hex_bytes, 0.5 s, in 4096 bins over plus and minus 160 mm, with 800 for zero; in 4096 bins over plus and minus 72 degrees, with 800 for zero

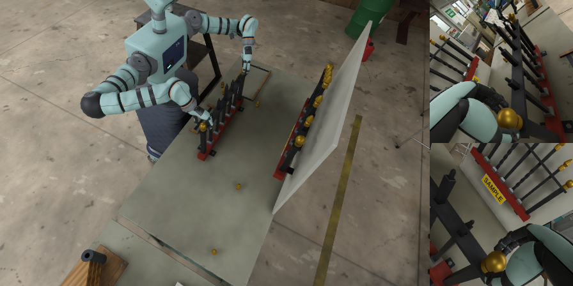R -24 757 581, -2 100 0, 94 1 -33, 32, tips 12 17 104, 20 61 106, 5 61 105. L 179 758 949, 0 100 1, -10 -1 99, 33, tips 13 -16 105, 21 -62 105, 5 -61 105. Base. Camera 1015, 3 84 54, 100 -4 0

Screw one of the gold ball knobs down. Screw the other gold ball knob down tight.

7F680D7FB7FC7FB1EA9B88008008008018128018008008008017FD80F7F28061EE9788008008007F37F7801800800800800800800
